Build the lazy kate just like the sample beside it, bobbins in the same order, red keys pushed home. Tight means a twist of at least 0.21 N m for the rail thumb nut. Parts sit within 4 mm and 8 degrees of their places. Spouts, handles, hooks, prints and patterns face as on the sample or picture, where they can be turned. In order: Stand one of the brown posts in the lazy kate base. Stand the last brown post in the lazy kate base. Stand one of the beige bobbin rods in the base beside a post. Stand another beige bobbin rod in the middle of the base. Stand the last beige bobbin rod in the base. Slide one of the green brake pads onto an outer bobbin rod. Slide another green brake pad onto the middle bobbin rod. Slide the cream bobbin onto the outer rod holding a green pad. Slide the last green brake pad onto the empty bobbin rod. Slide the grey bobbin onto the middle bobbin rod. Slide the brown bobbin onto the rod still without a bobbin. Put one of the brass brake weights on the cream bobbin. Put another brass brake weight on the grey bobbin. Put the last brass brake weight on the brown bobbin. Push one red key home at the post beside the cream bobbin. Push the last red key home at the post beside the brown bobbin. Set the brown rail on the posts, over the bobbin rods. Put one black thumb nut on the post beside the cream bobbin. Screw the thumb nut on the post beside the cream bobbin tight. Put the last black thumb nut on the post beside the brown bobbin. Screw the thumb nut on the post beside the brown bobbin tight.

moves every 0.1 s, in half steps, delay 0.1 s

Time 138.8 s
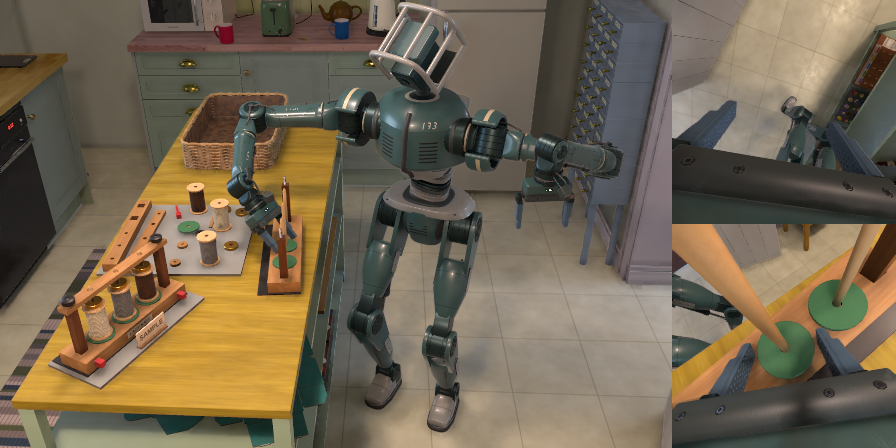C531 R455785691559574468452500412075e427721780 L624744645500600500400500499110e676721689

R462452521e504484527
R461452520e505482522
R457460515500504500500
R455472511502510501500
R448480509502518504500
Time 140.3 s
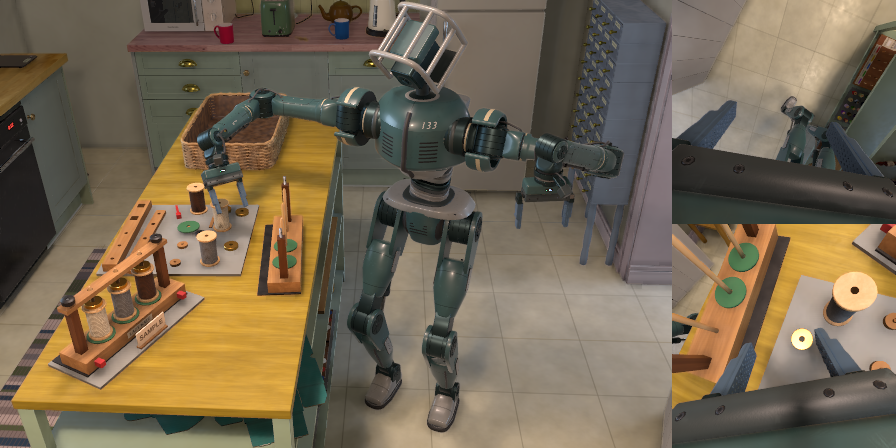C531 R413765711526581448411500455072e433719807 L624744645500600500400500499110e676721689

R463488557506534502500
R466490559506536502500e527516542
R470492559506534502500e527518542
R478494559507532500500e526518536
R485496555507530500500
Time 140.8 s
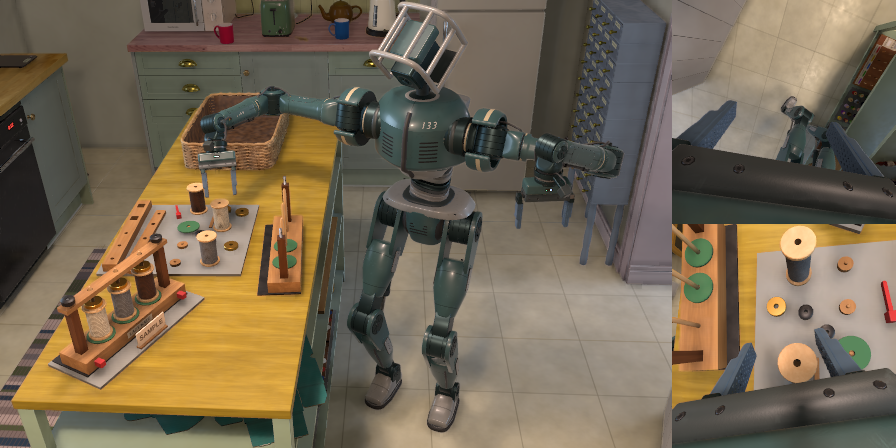C531 R403761727506585447401500488072e440723819 L624744645500600500400500499110e676721689

R493500543504524501500
R499506531504516501500
R499506516
R499502504500502500500
hold
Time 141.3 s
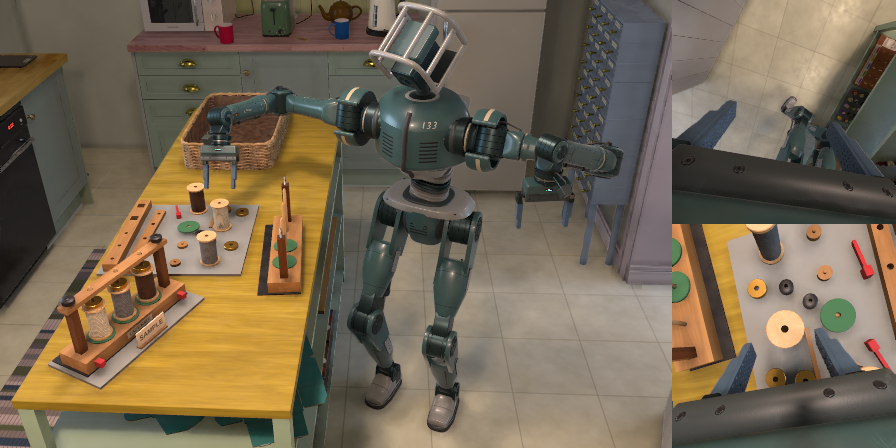C531 R401762738496587450400500507072e446726826 L624744645500600500400500499110e676721689

hold
R499516490
R496534481
R497544476
R498546474
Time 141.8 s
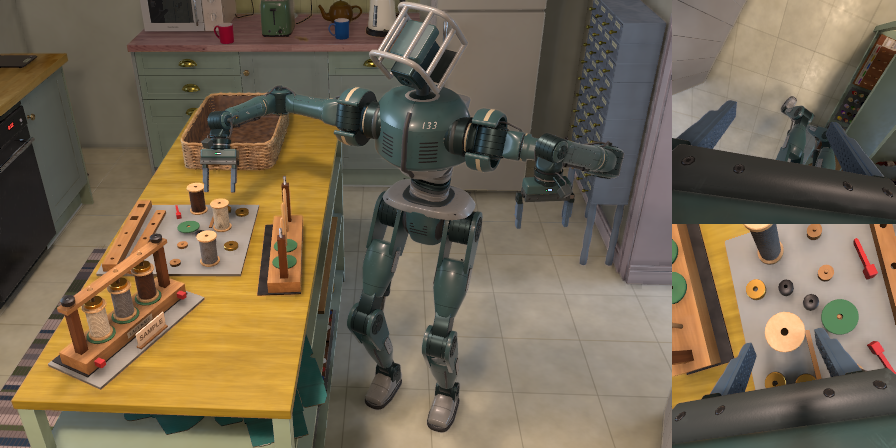C531 R401767735496587450400500507072e444725824 L624744645500600500400500499110e676721689

R497538479
R500528486
R500514493
hold
hold
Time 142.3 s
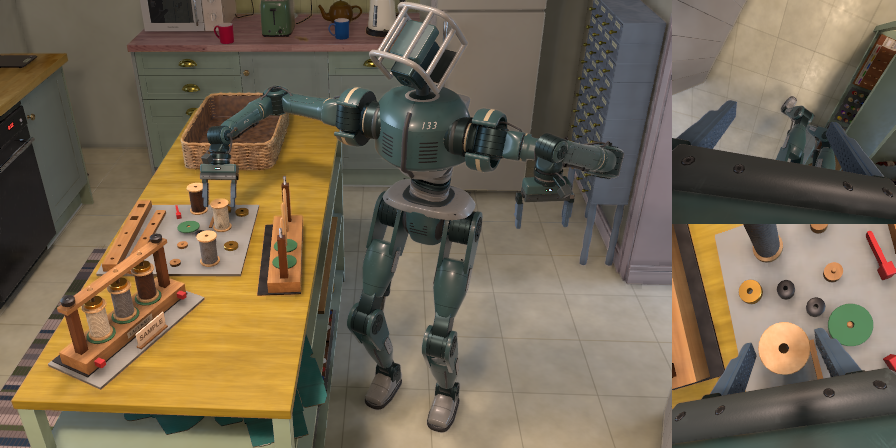C531 R400774731496587450400500507072e442724822 L624744645500600500400500499110e676721689

R500500500500500500467
hold
hold
hold
hold
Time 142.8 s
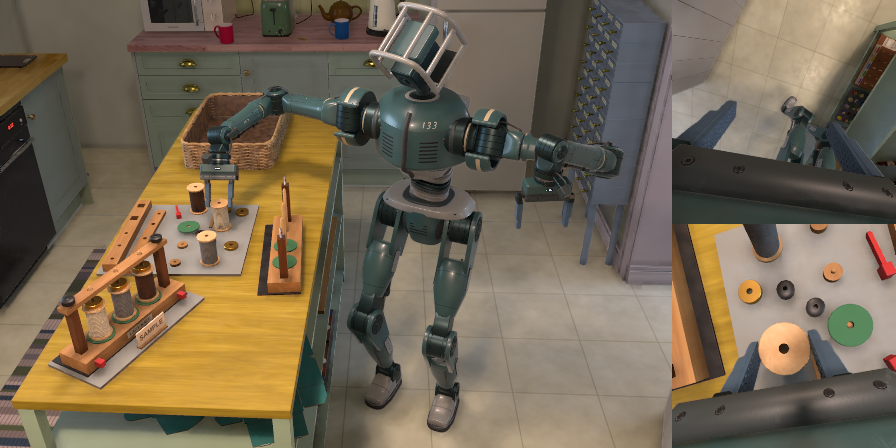C531 R400774731496587450400500507057e442724822 L624744645500600500400500499110e676721689

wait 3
R504482498
R508460491500498500500
R521446475500492500500
R536442459500488500500
R550436447500482500500
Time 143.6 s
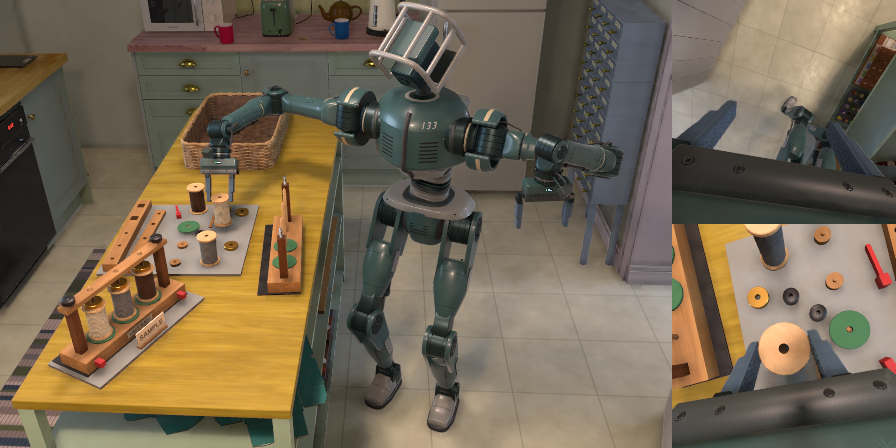C531 R404765727498587450400500504057e441723820 L624744645500600500400500499110e676721689

R556430441500478500500
R557430439500476500500
R559432440500476500500
R560432439498476499500
R560432439499476497500
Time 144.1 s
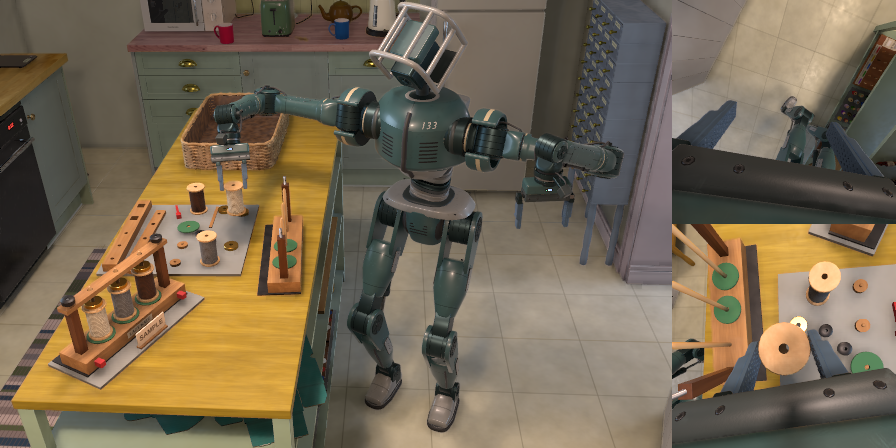C531 R418748713507587451401499485057e434719809 L624744645500600500400500499110e676721689

R558432438500476500500e479464434
R559434436500476500500
R561438437500476500500
R562444435498478499500
R556458441498480499500
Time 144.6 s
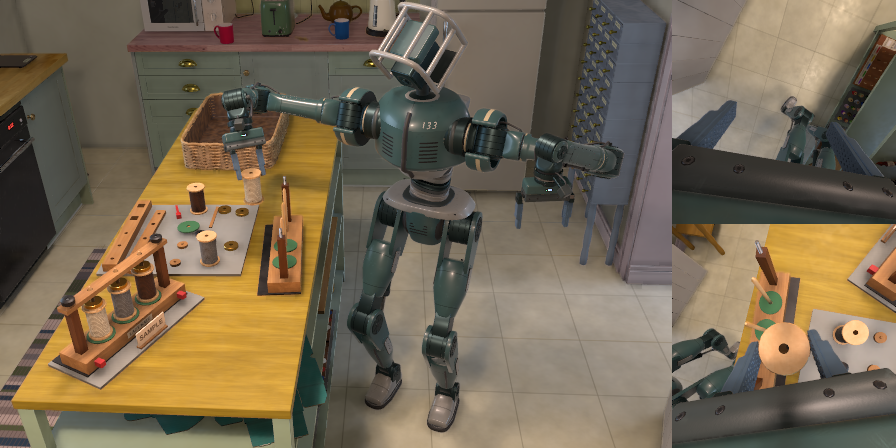C531 R437728693520587455408500460057e428707786 L624744645500600500400500499110e676721689

R551474448500482500500
R536498464500486500500
R522512478498490499500
R509512489
hold
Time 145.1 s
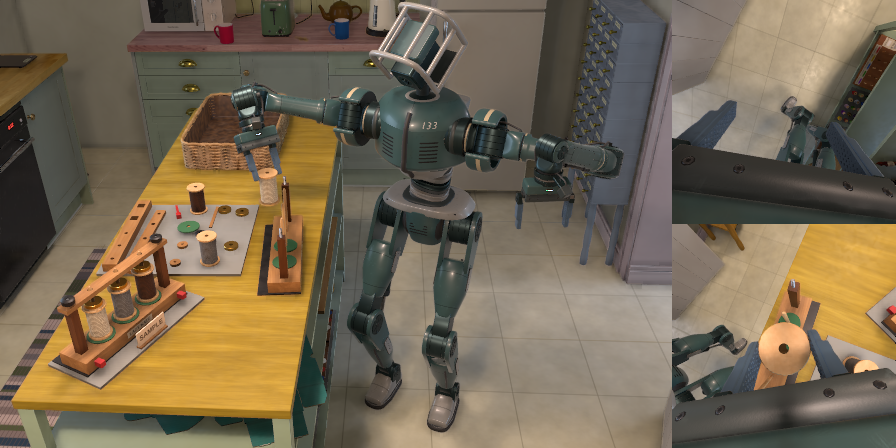C531 R447725683526587457414500448057e428704776 L624744645500600500400500499110e676721689

hold
hold
R510500481499500502500e503486485
R524500461
R531500449
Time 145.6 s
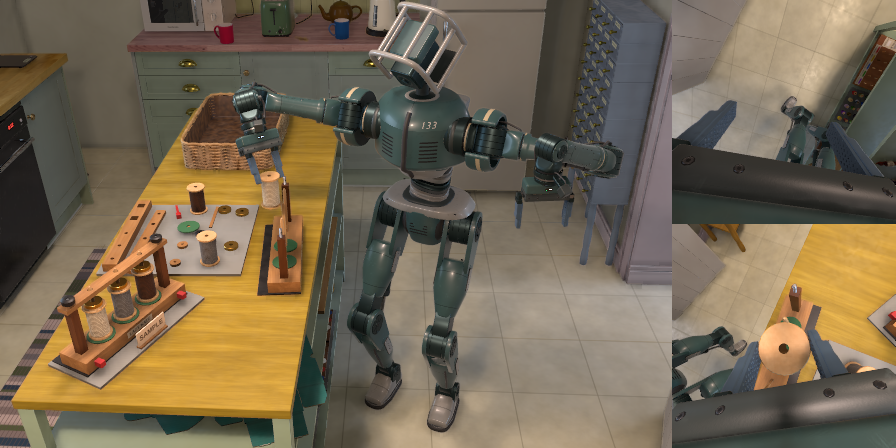C531 R450726678526586457415500448057e429702772 L624744645500600500400500499110e676721689

R531504449
R524510461
R513518477
R507520490
R503522499
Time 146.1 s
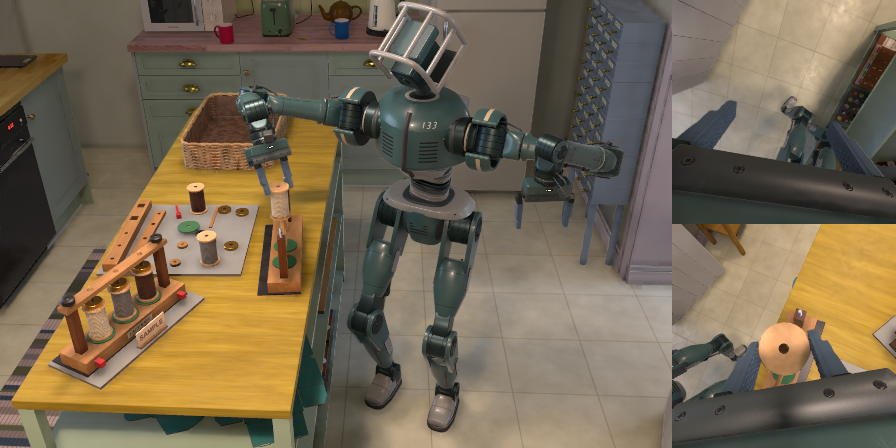C531 R455729669526586457415500448057e430702764 L624744645500600500400500499110e676721689

R500530500
R499538502
R500554500
R500570500
R499578502
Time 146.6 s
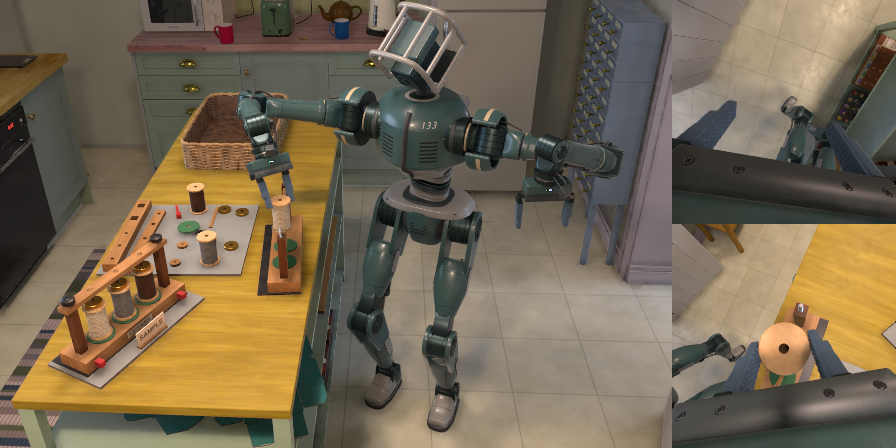C531 R455740669526586457415500448057e429705765 L624744645500600500400500499110e676721689

R499582502e497520505
R500580500
R500570500
R499556502
R499538502500500500510
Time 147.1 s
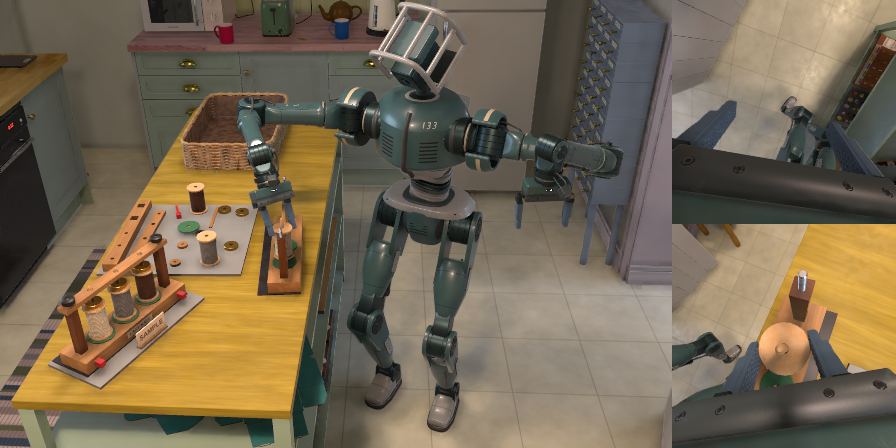C531 R455763669526586457415500448057e428713767 L624744645500600500400500499110e676721689

R500520500
hold
R500500500
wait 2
R494480508
R488460518
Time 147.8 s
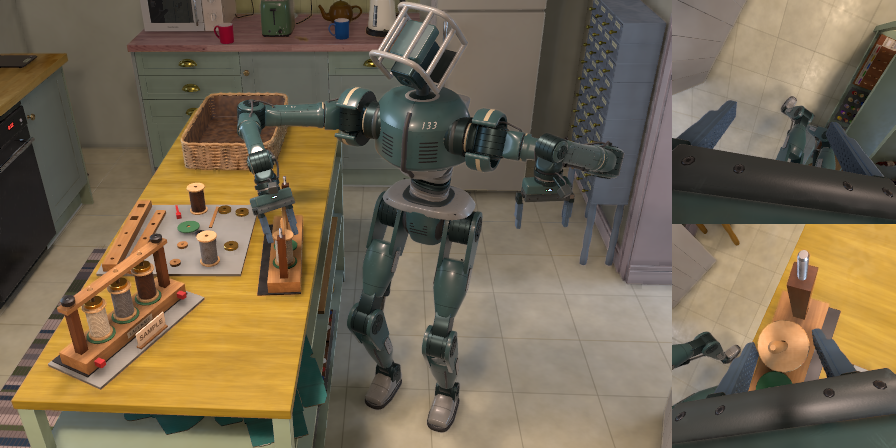C531 R455765669526587457415500448067e427714768 L624744645500600500400500499110e676721689

R490456519
R493456514500504500500
R493446514500512500500
R491436521498520499500
R487438530498526499500
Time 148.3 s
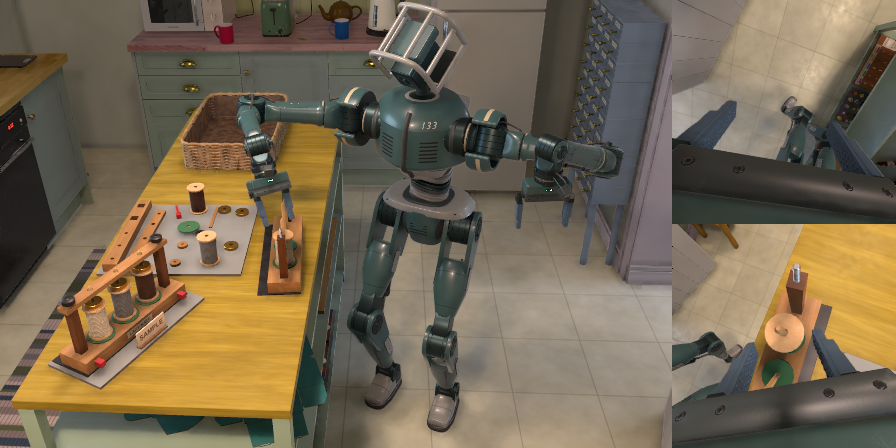C531 R452753674524586456412499452067e427711772 L624744645500600500400500499110e676721689

R482446538498532499500
R475458546496536499500
R469472551496536499500
R462488554497534498500
R459500555498534499500
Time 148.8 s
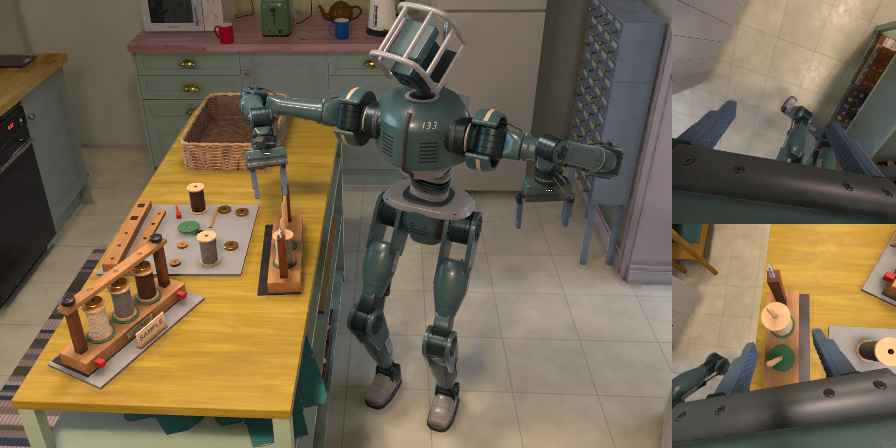C531 R446739685510584447402499481067e428710786 L624744645500600500400500499110e676721689

R456508552497536501500
R454516551497536501515
R453524550497536501500
R452526547497536501500
R451530545497534501500
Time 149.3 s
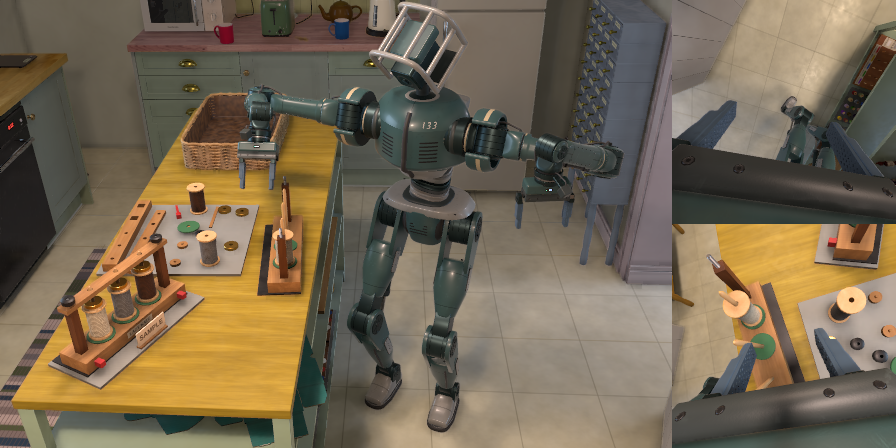C531 R432743701489582444402500519081e433717805 L624744645500600500400500499110e676721689

R453532543496534502500
R451534542496536502500
R450536539497536501500
R450536536497536501500e517516525
R450536536498534503500e516516523
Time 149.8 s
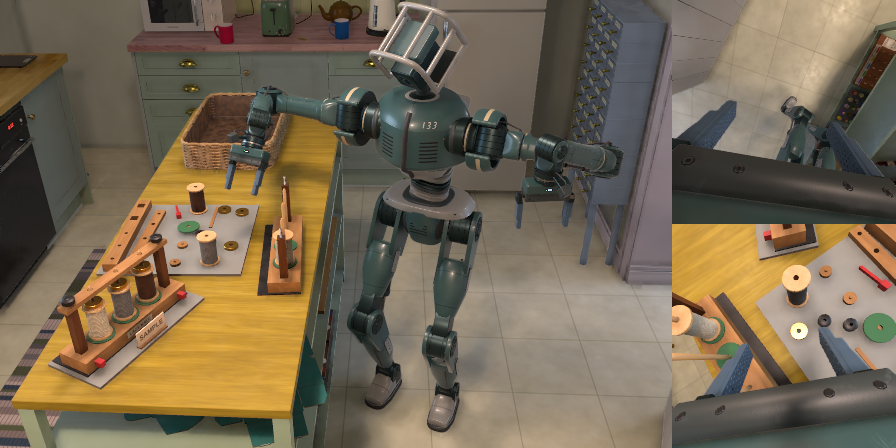C531 R420751712472580448412500548082e437721814 L624744645500600500400500499110e676721689

R448538535498536503500e512512518
R449538534498536503500
R449540534498536503500
R447540532498536503500
R446540531498536503500
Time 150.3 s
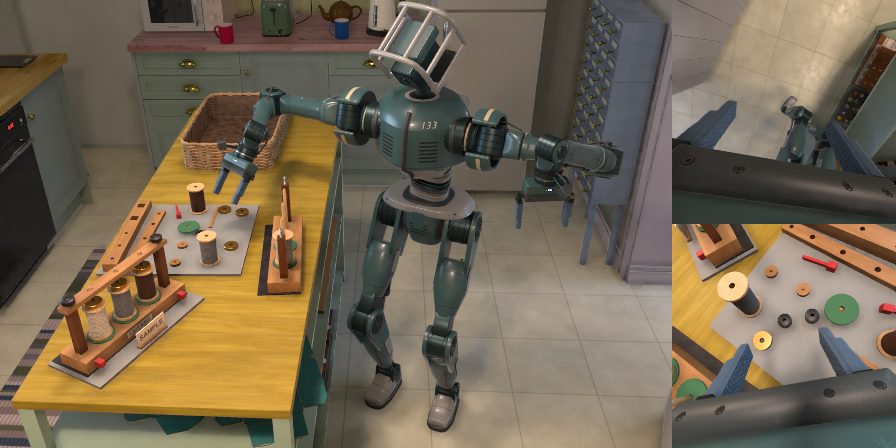C531 R406762721453578459433500574082e440724819 L624744645500600500400500499110e676721689

R445540529498536503500
R445538526498536503500
R446538524499534504500
R448536521499532504500
R453532517501530503500
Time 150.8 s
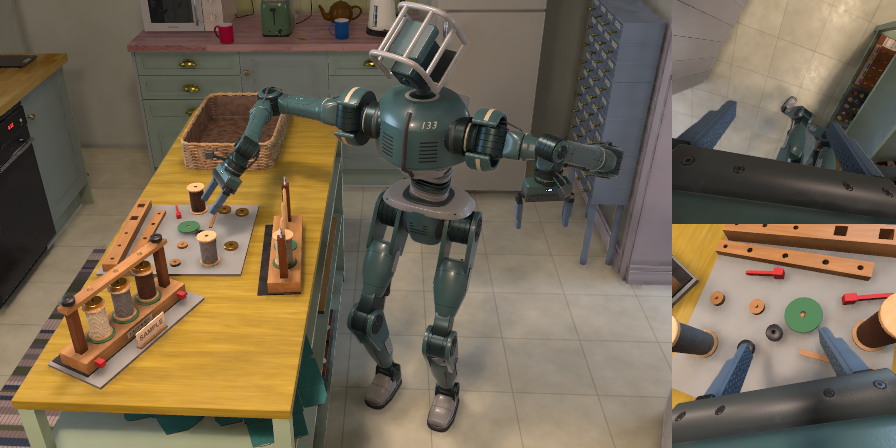C531 R389774730438576477465499594082e437722814 L624744645500600500400500499110e676721689

R462524511501524503500
R474518507499518502500
R486510503499510502500
hold
hold
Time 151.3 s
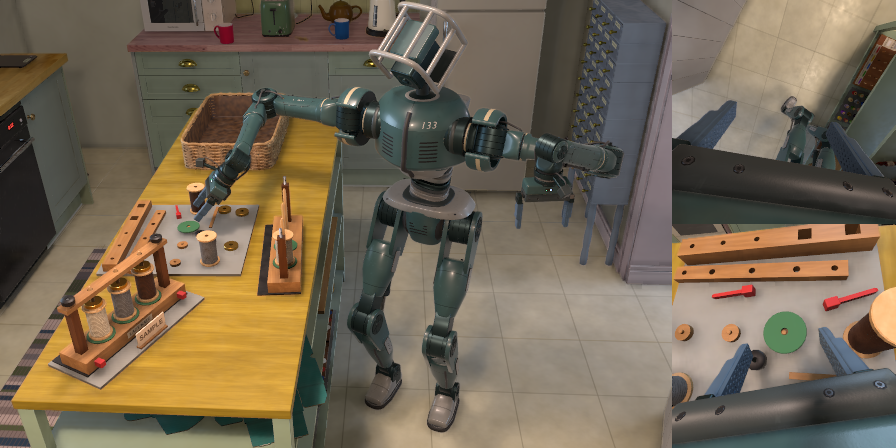C531 R381779732434574488482499598082e435721810 L624744645500600500400500499110e676721689

hold
R489514498
R477528495
R471538493500498500500
R470540495
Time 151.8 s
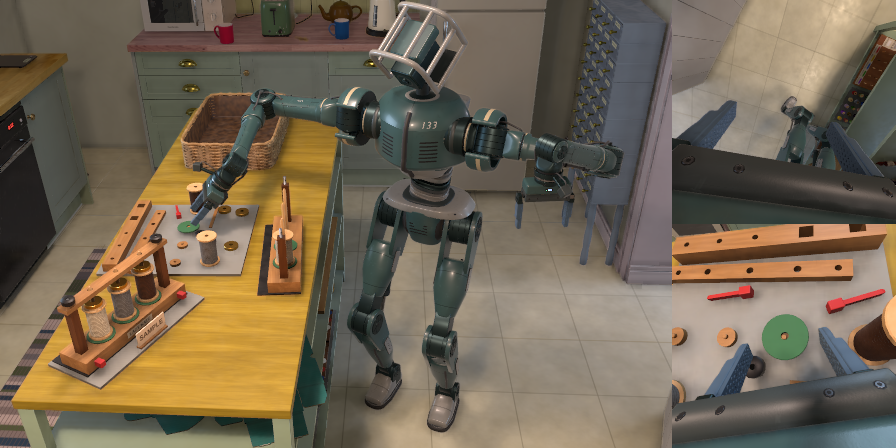C531 R378783731434574488481499598082e434721808 L624744645500600500400500499110e676721689

R474532495
R483524496
R491512499
hold
R500500500
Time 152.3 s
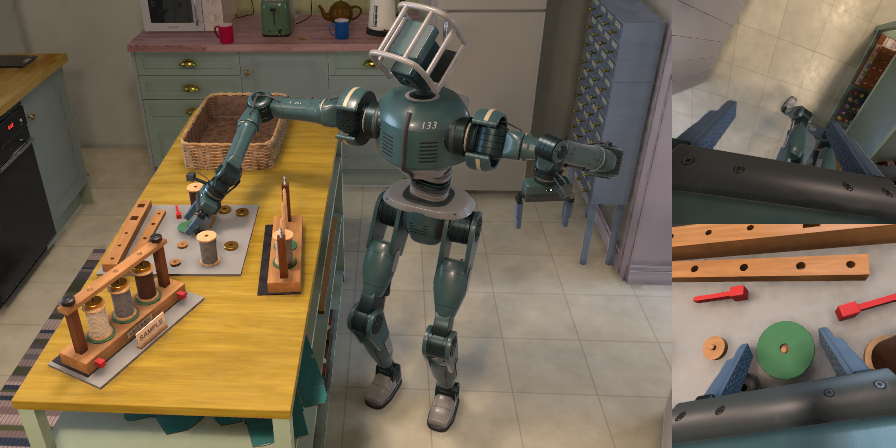C531 R373790730434574487481499598082e432721803 L624744645500600500400500499110e676721689

hold
R500500500500500500468
hold
hold
hold
hold
